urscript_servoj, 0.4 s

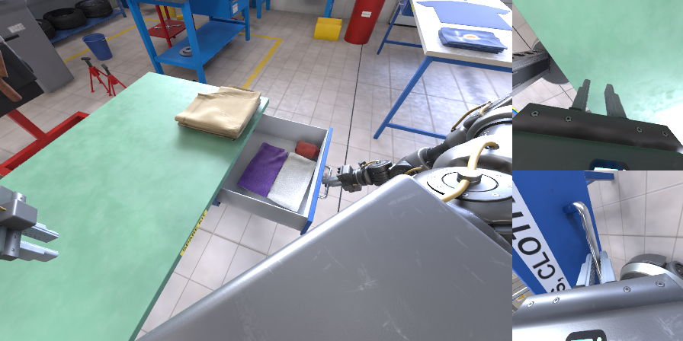R joints 57 82 -132 94 24 15 -29, 346 -513 670, 55 45 -71, -55 -45 -71, 12. L joints 132 35 -120 137 -63 20 -83, 387 240 1001, 0 0 -100, 100 0 0, 28. Torso joints 678. Base. Head -30 54. Camera 114 -37 1364, 51 -29 -81, -50 -87 0
servoj([0.9992, 1.4233, -2.3112, 1.6378, 0.4120, 0.2607, -0.4993]) # right
rq_move(228) # right
servoj([2.3101, 0.6153, -2.1029, 2.3875, -1.0970, 0.3564, -1.4487]) # left
rq_move(190) # left
set_torso([0.678])
set_base([0.000, 0.000, 0.0000])
set_head([-0.5248, 0.9418])

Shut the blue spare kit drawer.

servoj([0.9407, 1.4173, -2.2137, 1.6444, 0.3699, 0.2448, -0.5059]) # right
rq_move(255) # right
servoj([2.3070, 0.6152, -2.1045, 2.3844, -1.0971, 0.3546, -1.4521]) # left
set_base([0.000, 0.000, -0.0004])
